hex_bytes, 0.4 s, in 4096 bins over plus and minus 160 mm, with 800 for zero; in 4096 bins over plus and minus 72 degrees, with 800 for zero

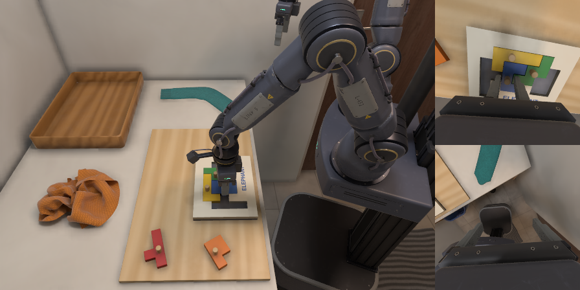R 231 440 1016, 0 100 0, 37 0 93, 110. L 22 684 526, 0 100 1, -10 -1 100, 28. Base. Camera 735, 0 70 72, 100 0 0

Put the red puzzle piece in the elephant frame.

8008008008008008000008FB7156C68027FF75FBE0800800800
